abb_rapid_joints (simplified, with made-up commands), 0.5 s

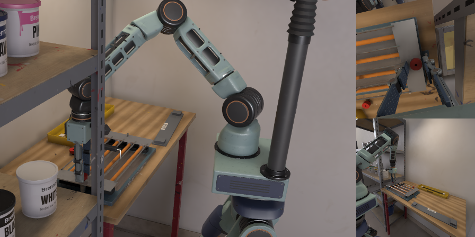R joints 20 44 52 103 -42 55 -124, 500 147 68, 0 0 -100, 11 99 0, 38. Torso joints 387. Base. Camera 124 1335 795, 7 -92 -39, -99 -11 7
MoveAbsJ [20.4,43.8,51.9,102.9,-41.8,54.7,-124.4], v10, fine, tool0;
g_MoveTo 37.7;
Set_torso [386.6];
Set_base [0.0,0.0,0.0];

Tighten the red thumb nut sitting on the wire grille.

MoveAbsJ [23.3,46.6,56.6,102.7,-45.9,57.1,-141.7], v40, fine, tool0;
g_MoveTo 0.0;
Set_base [0.0,0.1,0.0];
